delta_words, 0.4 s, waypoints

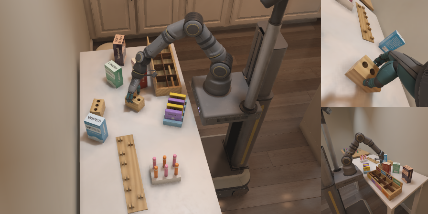R -129 1304 1174, -1 100 0, -56 0 -83, 49, tips 13 8 104, 18 69 105, 3 69 105. Base. Camera 1373, 0 76 65, 100 -1 0

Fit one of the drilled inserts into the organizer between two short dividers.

R right 25 up 88 away 15 cw 3 close 15t503536491i499475494m500487497 B500500500
